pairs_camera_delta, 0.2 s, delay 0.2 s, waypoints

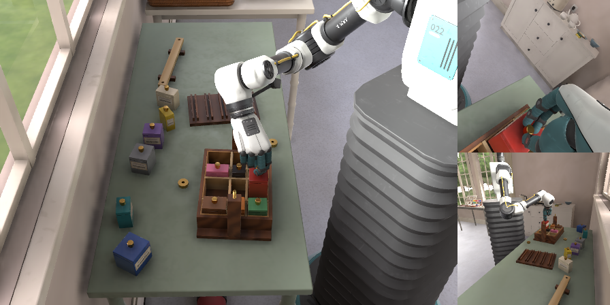R 73 35 1234, 4 75 66, 40 59 -70, 6, tips 15 34 125, 24 57 126, 6 55 126, -10 43 57, -22 42 52. Base. Camera 1030, 0 -71 -70

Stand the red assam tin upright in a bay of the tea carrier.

position x=+0 y=+9 z=+8 rotation rx=+0.0 ry=+0.1 rz=+0.1 grip=-6 thumb thumb_x=+1 thumb_y=+8 thumb_z=-3 index index_x=-1 index_y=-5 index_z=-2 middle middle_x=+0 middle_y=-3 middle_z=-2 ring ring_x=+0 ring_y=-1 ring_z=+0 little little_x=+0 little_y=+0 little_z=+0 | base forward=+1 left=+1 turn_left=+0.0
